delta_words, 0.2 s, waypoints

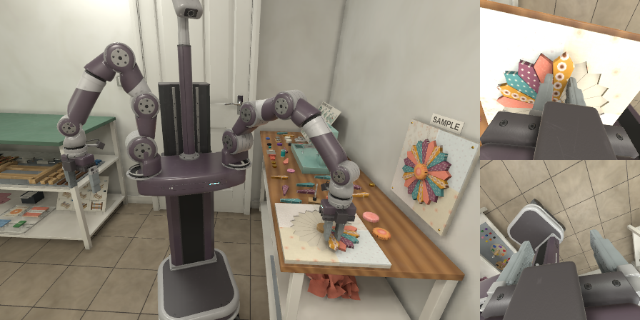R -546 448 797, 0 100 0, -96 0 29, 94. L 314 526 657, 1 100 0, -100 1 3, 24. Base. Camera 576, 1 38 92, 100 -3 0

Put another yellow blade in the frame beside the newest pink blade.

R right 0 tipaway 0 L away 2 tipaway 0 close 6 B500500500
